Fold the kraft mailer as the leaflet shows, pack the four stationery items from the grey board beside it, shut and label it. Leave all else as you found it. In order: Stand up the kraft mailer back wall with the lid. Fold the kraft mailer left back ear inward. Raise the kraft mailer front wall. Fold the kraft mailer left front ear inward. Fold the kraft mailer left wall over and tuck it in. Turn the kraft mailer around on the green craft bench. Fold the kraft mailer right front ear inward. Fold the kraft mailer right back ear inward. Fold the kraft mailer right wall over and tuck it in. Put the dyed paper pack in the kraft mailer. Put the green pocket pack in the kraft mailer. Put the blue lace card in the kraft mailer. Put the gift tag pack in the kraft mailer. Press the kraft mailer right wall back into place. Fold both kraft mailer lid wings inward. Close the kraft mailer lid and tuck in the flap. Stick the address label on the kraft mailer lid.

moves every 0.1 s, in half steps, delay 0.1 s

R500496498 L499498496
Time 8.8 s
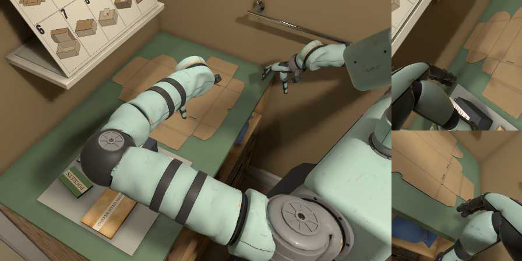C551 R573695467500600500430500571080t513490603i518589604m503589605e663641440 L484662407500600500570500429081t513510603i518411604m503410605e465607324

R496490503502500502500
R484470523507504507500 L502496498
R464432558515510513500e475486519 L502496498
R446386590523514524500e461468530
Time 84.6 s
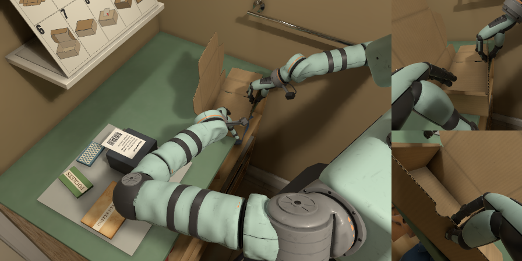C551 R555703453493600502405493531000t513535603i519545604m501544604e652641448 L529692416553583515524502403081t513510603i518411604m504410606e472642326

R475496456500532500500e465538497 L443498513499506506500
R471496453500536500500e455542496 L442498517499506506500
R468496449500540500500 L443496523497506507500
R466496448502542500500 L446496525497508507500
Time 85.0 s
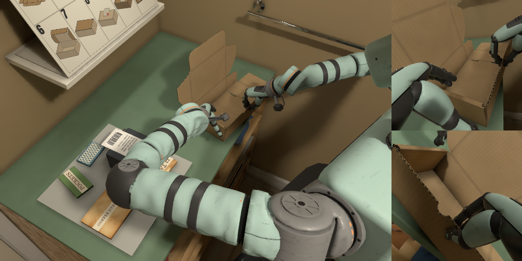C551 R549703444494600503416493554000t513535603i516545604m501544604e645650447 L517692420550586512519502402081t513510603i518411604m504410606e470633327

R461496446502542500500 L448496526500508508500
R457498445500542500500t502527485i501483491 L454496527500506508500
R453498446500544500500 L462496526498508509500
R451496446502544498500 L470498524498508509500
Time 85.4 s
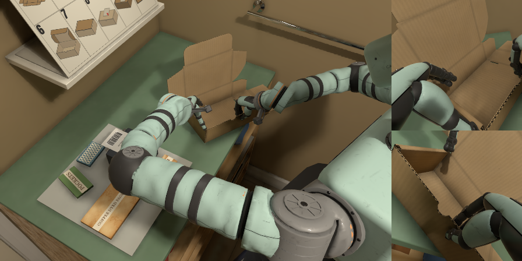C551 R540703433495600505438493578000t513535603i516545604m501543604e628662442 L506692426546588508513502401081t513510603i518411604m504410606e471628332

R451496448502542498500 L476496521500508508500
R452498450502540500500e410540432 L483496518499506506500
R455498456500538500500 L489498514499506506500
R456498460500536500500 L494498513499506506500
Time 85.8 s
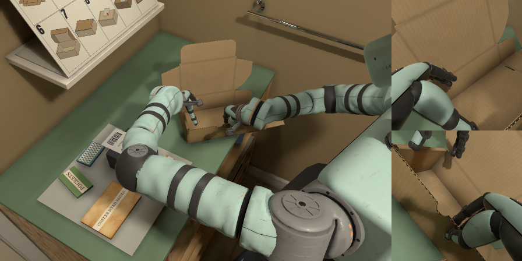C551 R530703424497600506462493592000t513535603i517545604m501544604e608674429 L501692430543590504508501400081t513510603i518411604m504410606e473632335

R459498465500532500500 L498498509499506506500
R464498470500530500500t501527486m503489494 L499496506499504506500
R468498473502526500500 L501496504499504504500
R475500478502518500500 L502496502499504504500
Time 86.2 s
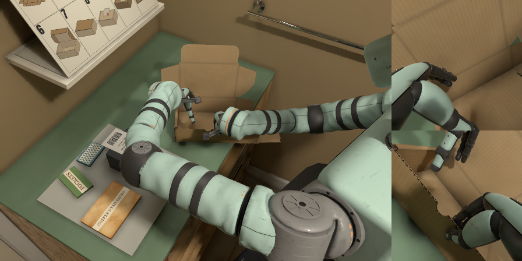C551 R521703417499600506487493599000t513535603i517545604m502544604e594679412 L499692433539592502503500400081t513510603i518411604m504410606e475633338

R490498488500510500500t500527485m499490495
hold
R504498499
Rm503488492
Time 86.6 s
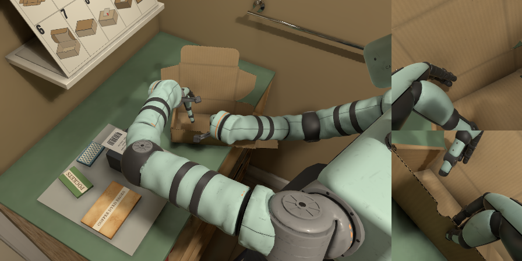C551 R517703414500600507496493600000t512535604i517545604m501544605e589680405 L499692433537593500502500400081t513510603i518411604m504410606e476633339

hold
hold
Rm500490494 L504496497
R504496499 L505496495
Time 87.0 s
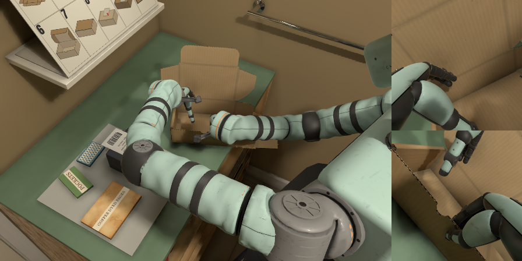C551 R517703414500600507496493600000t512535604i517545604m504544604e589680405 L499692433537593500502500400081t513510603i518411604m504410606e476633339

hold
Rm503488493
hold
hold
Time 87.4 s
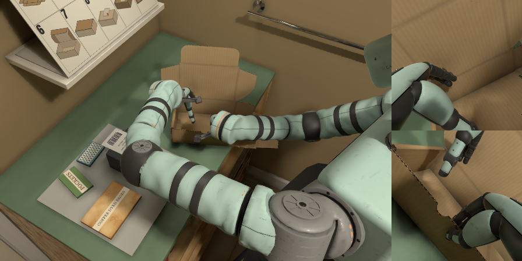C551 R517703414500600507496493600000t512535604i517545604m504544605e589680405 L499692432537593500502500400081t513510603i518411604m504410606e475632339

Rm499491495 L510540500500506500500
L516582501500510500500e524562518
L516590499500510500500e530566517
Rt500521490i499487493m499493496 L514580499500508502500e531562514
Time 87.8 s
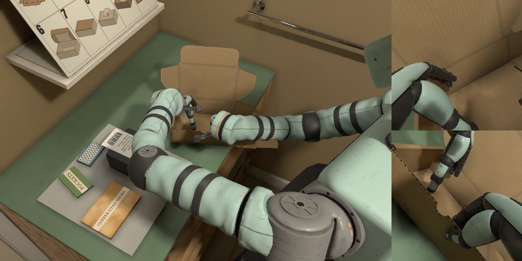C551 R517703414500600507496493600000t513535604i517545604m505544605e589680405 L501704433538593498497499400081t513510603i518411604m504410606e478639340

Rt500507497i500495498m500497499 L510562498502504502500e527550511
Rt500499500i501500500m501500500 L506544497
Rt501499500i503501500m501501500 L504522497500500500500
R504492499502496502500t501499500i501502500m501502500 L506516497
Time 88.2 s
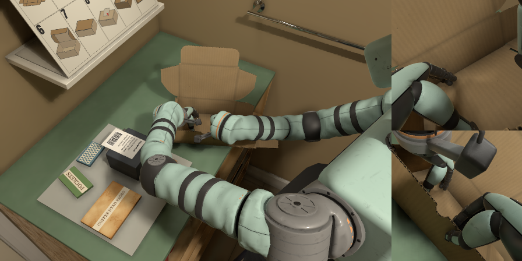C551 R517703414500600507496493600000t512533604i516547604m505546605e589680405 L502715433537593499494502400081t513510603i518411604m506409604e482649342

R518470499511482506500t500498500i501502500m501502499e524514508
R537448493520468510500t500501500i500499500m500499499e547526511 Lm497502502
R558458471525460514500e565532518 L506512499
R568482450529458515500t500499500i500499500m499500500 Lm496502502
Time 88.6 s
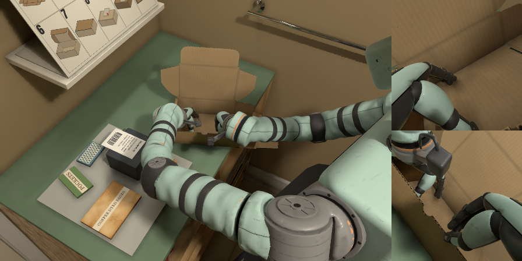C551 R522695412492598517480481596002t513533604i517548604m506547605e594683407 L502715433538593501494503400081t513511603i518411604m507410604e483650342

R570504442531456514500i500500501
R571522446531454514500i501500501m499502501e574494559 Lm495502502
R565542465531452514500i501500501e570470576
R556558485529452515500t500499500 Lm494502502
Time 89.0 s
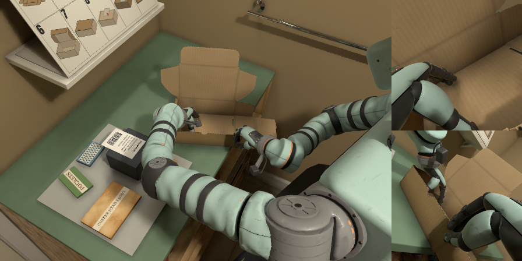C551 R537697400471589534453456577003t512531604i518548605m504548605e611685417 L502715433538593501494503400081t513511603i518411604m506410604e483650342

R549570501527456513500i500501500m499500500
R540570509522464510500 Lm494502503
R526544507511478504500e504470530
Re496486513 Lm494502502
